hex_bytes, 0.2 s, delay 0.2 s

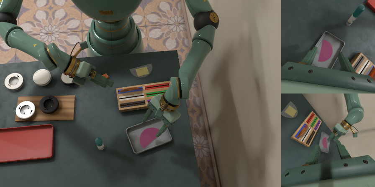R -110 981 487, 82 53 -21, 45 -82 -35, 50. L 55 1103 368, -41 83 -37, -66 1 75, 66. Camera 1191, 1 91 42, 100 -1 0

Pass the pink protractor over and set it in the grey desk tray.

8008008008008008008A88017FE7A48008008002E4
